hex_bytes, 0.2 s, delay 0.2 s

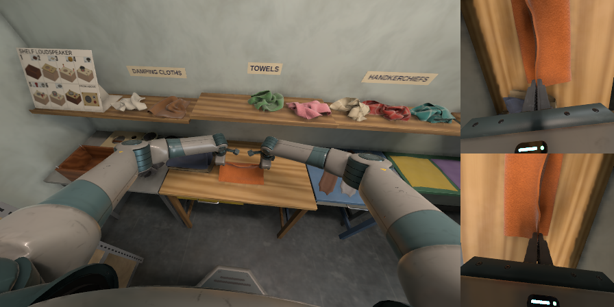R 188 741 571, 3 95 30, 9 -30 95, 3. L -45 741 594, 3 95 30, -9 30 -95, 3. Base. Camera 1607, 0 74 67, 100 0 0

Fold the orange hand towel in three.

8008298CB876812804F998047D58CC78C7F8803FFF800800800
